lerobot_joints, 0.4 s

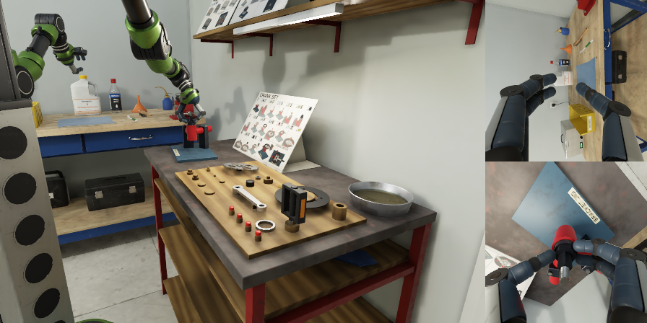R joints -19 43 39 -37 -98 -68, 667 -91 990, 1 0 -100, 6 100 0, 24, tips 0 -23 128, 12 18 130, -12 20 130. L joints 20 8 124 0 -99 0, 611 414 1241, 89 33 -30, -29 -10 -95, 30, tips 0 24 145, 12 -23 146, -12 -23 146. Torso joints 802. Base. Camera -504 -705 1223, 91 29 -30, 31 -95 1
{"right_j1.pos": -18.7, "right_j2.pos": 43.4, "right_j3.pos": 39.0, "right_j4.pos": -36.9, "right_j5.pos": -97.6, "right_j6.pos": -67.6, "right_grip.pos": 19, "right_thumb_x.pos": 0.0, "right_thumb_y.pos": -22.5, "right_thumb_z.pos": 128.1, "right_index_x.pos": 11.5, "right_index_y.pos": 17.9, "right_index_z.pos": 129.6, "right_middle_x.pos": -11.5, "right_middle_y.pos": 19.8, "right_middle_z.pos": 130.1, "left_j1.pos": 20.0, "left_j2.pos": 7.9, "left_j3.pos": 123.9, "left_j4.pos": -0.2, "left_j5.pos": -99.3, "left_j6.pos": -0.1, "left_grip.pos": 24, "left_thumb_x.pos": 0.0, "left_thumb_y.pos": 24.0, "left_thumb_z.pos": 145.5, "left_index_x.pos": 11.5, "left_index_y.pos": -22.9, "left_index_z.pos": 146.1, "left_middle_x.pos": -11.5, "left_middle_y.pos": -22.9, "left_middle_z.pos": 146.1, "t1.pos": 802.3, "forward.pos": 0.0, "left.pos": 0.0, "turn_left.pos": 0.0}

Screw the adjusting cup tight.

{"right_j1.pos": -19.1, "right_j2.pos": 36.9, "right_j3.pos": 51.2, "right_j4.pos": -40.0, "right_j5.pos": -90.3, "right_j6.pos": -85.9, "right_grip.pos": 22, "right_thumb_x.pos": 0.0, "right_thumb_y.pos": -23.1, "right_thumb_z.pos": 127.8, "right_index_x.pos": 11.5, "right_index_y.pos": 21.1, "right_index_z.pos": 129.4, "right_middle_x.pos": -11.5, "right_middle_y.pos": 22.1, "right_middle_z.pos": 130.0, "left_j1.pos": 20.0, "left_j2.pos": 7.8, "left_j3.pos": 124.0, "left_j4.pos": -0.1, "left_j5.pos": -99.3, "left_j6.pos": -0.2, "left_grip.pos": 24, "left_thumb_x.pos": 0.0, "left_thumb_y.pos": 23.6, "left_thumb_z.pos": 145.4, "left_index_x.pos": 11.5, "left_index_y.pos": -23.2, "left_index_z.pos": 146.2, "left_middle_x.pos": -11.5, "left_middle_y.pos": -23.2, "left_middle_z.pos": 146.2, "t1.pos": 802.2, "forward.pos": 0.0, "left.pos": -0.1, "turn_left.pos": 0.0}
